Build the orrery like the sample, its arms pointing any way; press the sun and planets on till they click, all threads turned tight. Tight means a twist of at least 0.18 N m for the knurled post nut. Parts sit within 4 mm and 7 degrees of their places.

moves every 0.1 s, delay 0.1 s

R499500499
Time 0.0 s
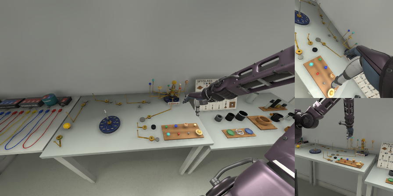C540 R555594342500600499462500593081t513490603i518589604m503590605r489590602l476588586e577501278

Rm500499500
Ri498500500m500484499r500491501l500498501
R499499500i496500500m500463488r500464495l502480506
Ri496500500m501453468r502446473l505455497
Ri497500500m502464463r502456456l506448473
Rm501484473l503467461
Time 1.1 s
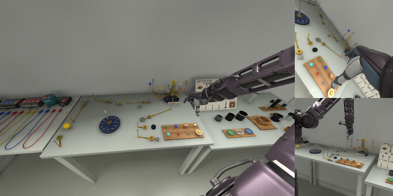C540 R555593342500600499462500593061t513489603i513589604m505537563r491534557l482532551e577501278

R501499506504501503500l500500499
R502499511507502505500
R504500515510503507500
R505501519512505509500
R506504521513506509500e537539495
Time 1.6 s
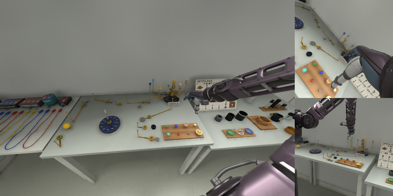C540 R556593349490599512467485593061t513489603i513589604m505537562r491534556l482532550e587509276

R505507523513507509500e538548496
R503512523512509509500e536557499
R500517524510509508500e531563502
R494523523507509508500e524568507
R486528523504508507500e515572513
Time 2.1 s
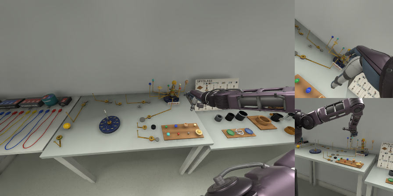C540 R557600361479592532483465592061t513489603i513589604m505537562r491534556l482532550e602536276

R477533520499507506500e507573516
R468536517494504505500
R459538512489501504500
R451537506486496503500e479559527
R444533499484492503500e474551527
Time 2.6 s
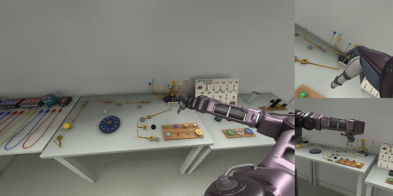C540 R544615368473593525492472596061t513489603i513589604m505537562r491534556l482532550e602563284

R440526493484488503500e471542526
R440520488485485503500e470535523
R444513486487484503500e471527521
R453508486490485503500e475521516
R464503488493488503500
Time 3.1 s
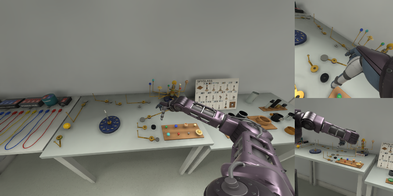C540 R514627362467594492469497595061t513489603i513589604m505537562r491534556l482532550e586586298

R476501491496492502500
R488500495498496501500
R496500498
hold
hold
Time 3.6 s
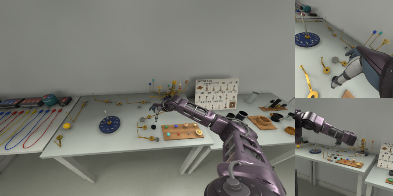C540 R508627360465593486462500593061t513489603i513589604m505537562r491534556l482532550e582588300

hold
hold
hold
R499499498
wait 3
R499506499t500506501i500494501
R499515499t500512501i500489501
R499529499t500508501i500492501
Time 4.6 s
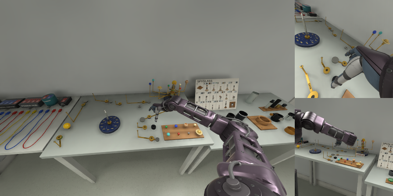C540 R508629360466593486462500593056t513493604i513585605m505537562r491534556l482532550e582589299

R499539500t500505500i500495500
R499543500t500503501i500495501
R500542499t500512501i500486501m500500498r500500498l500501499
R500533499t500505500i500495500m500500499r500500499l501500500
R499523499t500511500i500490500m500500498r500500498l501500499
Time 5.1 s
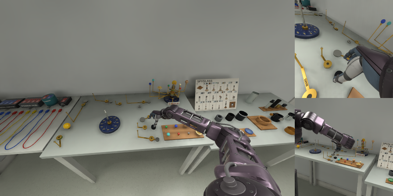C540 R508648360465593485462501592036t513505605i513570606m505537561r491534555l482533549e578597297

R499511499t500495499i500508499m500500501r500500501l500500501
Rl500500501
hold
hold
R500499500
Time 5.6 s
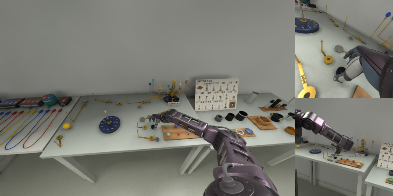C540 R507652360465593486462500593042t513502604i513577605m505537562r491534555l482533550e577598297

hold
hold
R500504500t500506500i500494500
R500509500
R499514500i500494500
R499515500t500504500i500496500
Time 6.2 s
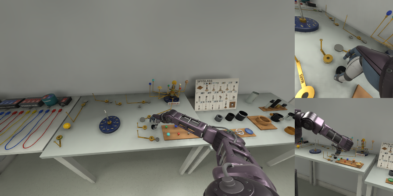C540 R508655360465593486462500593034t513507604i513571605m505537562r491534555l482533550e576599297

R499514499
R499512499i500495500
R500508499t501514499i501484498m500500498r500500498l500500498
Rt501523497i502477496m500500497l501500498
Rt500522497i501482497r500500497
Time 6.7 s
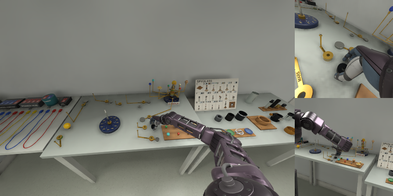C540 R508658361465593485462500593021t516513604i514556604m505537560r491534554l482533549e575601298

Rt497498500i499513501m500500502r500500501l500500501
Rt495488501i498519503m500500502
Rt494488502i498515503m500500503r500500502
R499503498t496500502i499500502
R500500498t497504501i499498501
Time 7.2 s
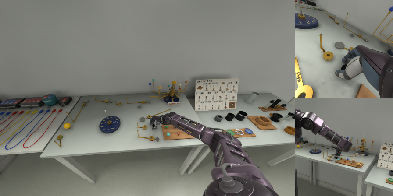C540 R508658361465593486462500593019t515517604i513560605m505537562r492534555l482533550e575601297

R500499499t497506500i499496500
Rt498507500i500494500
Rt498506500i500494500
Rt499505500i500495500
Rt499507500i500494500
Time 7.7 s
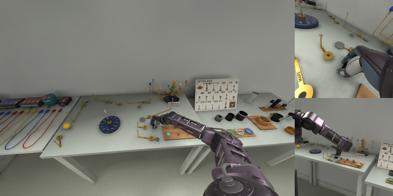C540 R508658360465593486462500593009t514524605i513554606m505537563r492534555l482533550e575601297

Rt499507499i500494500
Rt499507499i501494500
Rt499507499i501494499
Ri501494500
Rt499504500
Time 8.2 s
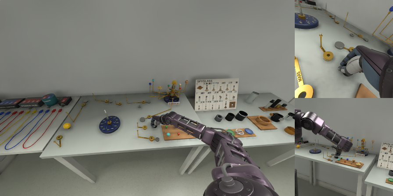C540 R508658360466593486462500593000t513533604i514545605m505537563r492534555l482533550e575601297

Rt499504500i500497500
Rt500501500i500499500
Rt500490502i499511502
Rt500475501i499526501
Rt499469499i499531499
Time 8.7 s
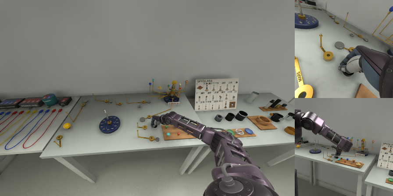C540 R508657360465593486462500593005t514527606i513553608m505537563r492534555l482533550e575600297

Rt499471498
Rt499481496i500515496
Rt500494499i500509497
Rt500501500i500503500
R499496499i500500501
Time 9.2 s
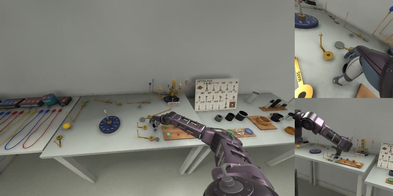C540 R508658360466593486462500593046t513500604i513579604m505537563r492534555l482533550e575601297

R499489499i500498501
R499483499
R500481499
R499483499
hold
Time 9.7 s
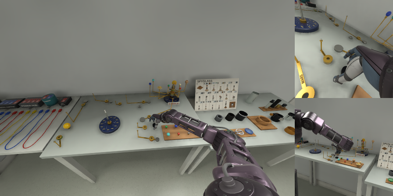C540 R508651360466593486462500593043t513501604i513577605m505537563r492534555l482533550e577598297

hold
hold
R503494504
R507489508
R507495509
R505505506
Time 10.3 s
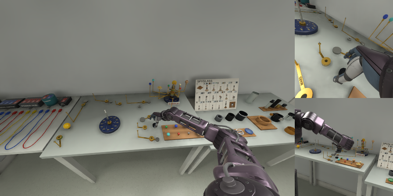C540 R509648362465593486462500593043t513501604i513577605m505537563r492534555l482533550e578596298

R501508502
hold
hold
hold
R500506499t500505500i500496500
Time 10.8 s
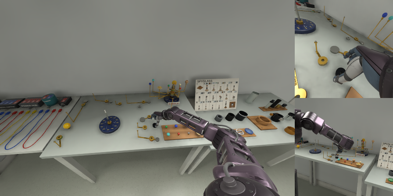C540 R510650364466593486462500593043t513501604i513577605m505537563r492534555l482533550e577597298

R501513499
R500517499i500496500
R500515499t500504500i500495500
R499512499t500504500
R499508499i500495500
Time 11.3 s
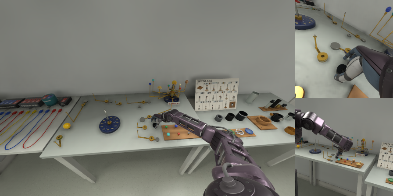C540 R511657363465593485462500593033t513508604i513570605m505537563r492534555l482533550e575600298

Rt500504500i500495500
Rt500504500i500495500
Ri500495500
Rt500504500i500495500
Rt500504500i500495500
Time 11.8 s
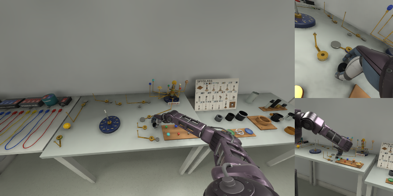C540 R510658364465593486462500593026t513512604i513564606m505537563r492534555l482533550e575600298

Rt500504500i500495500
Rt499504500i499494500
Rt499504500i499494500
Rt500504500i500494500
Rt500504500i501493500
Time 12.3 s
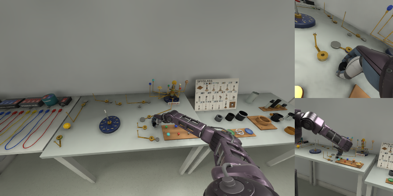C540 R510658364465593486462500593018t513517605i512559606m505537563r492534555l482533550e575600298

R500496499i501494499
R500488499500499500500t500509498i501489497m500500498r500500499l501500499
R498474499t501516496i502484494m500500497r500500497l501500498
R496460499t501515496i502485495
R493450500t499500501i499502502m500500501r500500501l500500501
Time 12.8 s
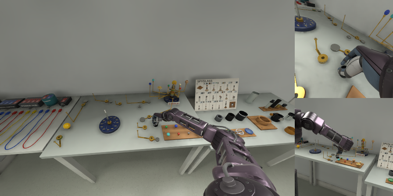C540 R510649363466593486461500592000t513531602i515542601m505537560r492534553l482533548e577597298

R490445500500501500500t499496503i498507504e508478509
R487444500t499497502i499504503m500500502
R483444500t500502501i500498501
R481446500t500505500i500496500
R478446501t500505500i500495500
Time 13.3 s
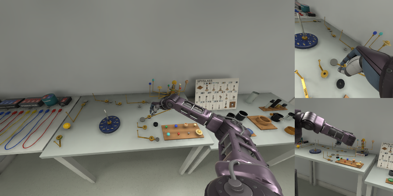C540 R504622364465593486462500593000t512530604i514545606m505537562r492534555l482533550e578588304

R478448501500501500500t500505500
R479451501t500505500i500498500
R483460500t500505500
R488471500t501506498i502492498
R493484499t502512495i503486494m500500497r500500498l500500498
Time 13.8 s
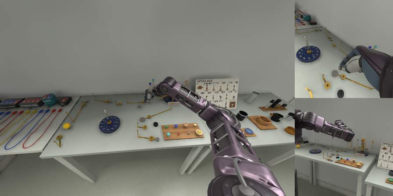C540 R495601365465593486463500593000t512535605i514544606m505537562r492534555l482533550e571582311

R497493499t501504498i501494498l501500498
Rt501505498i499495498r500500497
Rt500505499m500500497l500501498
Rt500505498i499495498m500500498r500501498
R500501499t500504499i500496499
R503506499t500494500i499507501m500500501r500500501l500500501
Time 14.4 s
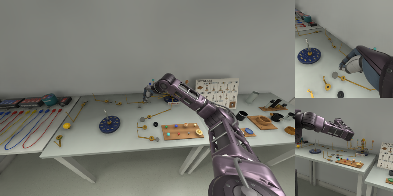C540 R494599365465593486463500593000t512534604i514543605m505537557r492534552l482534547e570582311

R508514499t500477501i498524502m500500503
R515525499t501468500i499533500m500500505r500500503
R521533500i499528499m500499503r500500502l500500501
R525540500500499500500m500500502r500500502l500500501
R527544500l500500501
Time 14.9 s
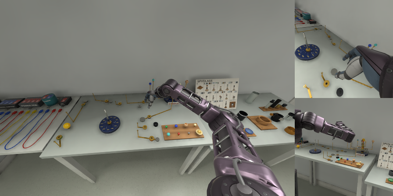C540 R501610365465593486463500593038t512505605i513575606m505536562r492534554l482534548e577585306

R525547500i500501500r500500501l500500501
R522547500
R518549500
R514550500500499500500l501499501
R509548500e497513494
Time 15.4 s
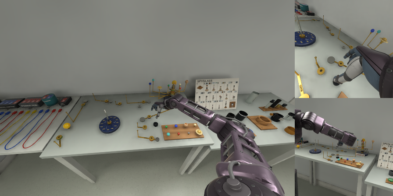C540 R512634365465593486462500593043t513501604i513577606m505537562r492534555l482533549e581591299

R505542500
R502532499
R500521499
R499510499
hold
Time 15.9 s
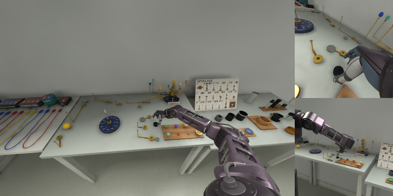C540 R514650366465593485461500592043t513501604i513577606m505537562r492534555l482533550e578596298

hold
hold
R499504499t500505500i500495499
R499510499i500491499
R499515498i500497500
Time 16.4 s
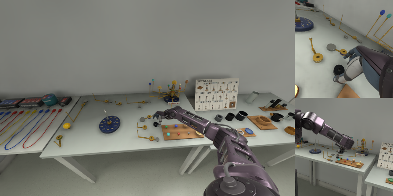C540 R514653365465593485461500592037t513504604i513572605m505537562r492534555l482533550e577597298

R499515499t500504500i500496500
R499514499t500504500
R500511500501501500500t500504500
R500507499t500501500i500498500
Rt499508500i500492500m500500499r500500499l500500499
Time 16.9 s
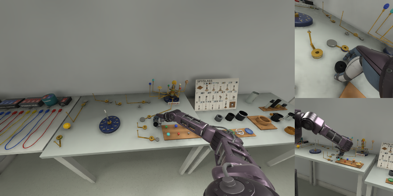C540 R515658366465593486462499593032t514507604i513569605m505537562r492534555l482533550e576599298

Rt499515499i501485498m500500497r500500497l500500498
Rt499518498i501483497
Rt499515498i501492498m500500497l501500498
R498503500t499518497i501490498m500500497r500500498l501501498
R498499500r500500498
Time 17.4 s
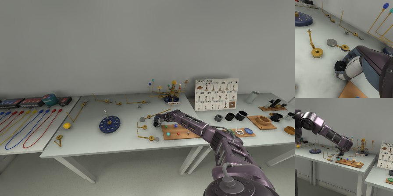C540 R515658366465593486462500593020t515514604i513558604m505537558r492534552l483533547e576599298

R498496500i501487497m500500497r500500498l500500498
Rt499516497i502485496r500500498l500500498
Rt500510499i502489498m500500498r500500498
Rt500506499i501494499m500500498r500500498l500501498
Rm500501498r500501498
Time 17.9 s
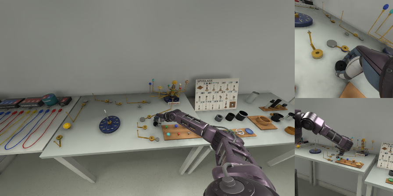C540 R515657365465593486462500593019t513515605i513558605m505537555r492534549l482534544e576599297

hold
Rl500501500
R499498499
R499492499
R499482499
R498468499
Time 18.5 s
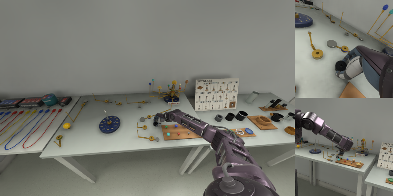C540 R514655365465593486462500593020t513515604i513558605m505538553r492535548l482535544e577598297

R495456499
R491447499
R487445499t502509499i501492498r499501500
R484443499t502510499i501490498r499501499l500500499
R481444499t502512498i501489497
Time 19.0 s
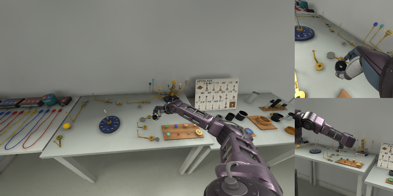C540 R511633365465593486462499593020t514515604i513558605m505538553r492535548l482535544e580589301

R478446499t501514498i502487497r500501499
R476447499500501500500t501515497i502486496m500500499e488484517
R477450498t500516497i502485496
R479454498
R484466499
